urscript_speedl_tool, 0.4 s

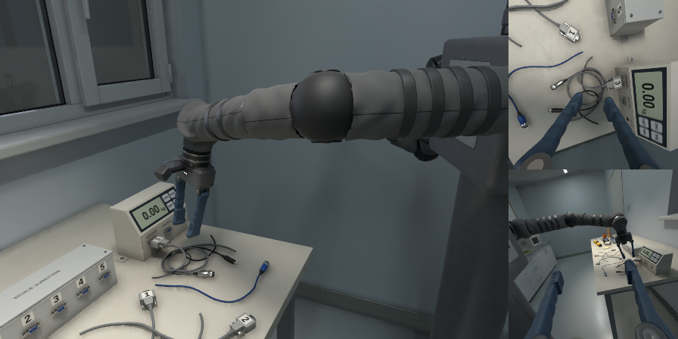R 215 200 1005, -44 10 -89, -89 3 45, 124. L -172 390 736, -22 97 4, -68 -19 71, 44. Camera 1290, -1 33 94, 100 3 0

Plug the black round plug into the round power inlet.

speedl(in_tool([0.000, 0.000, 0.000, 0.00, 0.00, 0.00]), a=5) # right
rq_move(0) # right
speedl(in_tool([-0.049, -0.072, -0.016, 0.42, 0.05, -1.18]), a=5) # left
rq_move(164) # left
